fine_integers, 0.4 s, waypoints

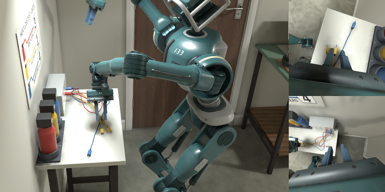R 431 -340 360, 38 7 -92, 17 -98 0, 27. L 452 61 76, 6 48 -87, 99 -11 0, 22. Base. Camera 645 1279 966, -25 -81 -53, -96 28 3
43127,-34044,36024,-30361,-2676,-6100,2674,45197,6073,7563,-20527,-18381,-5350,2174,0,0,0

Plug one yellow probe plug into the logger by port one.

43117,-34076,36019,-30359,-2673,-6100,2674,45158,6733,1607,-20571,-18284,-5335,2174,13,-7,0
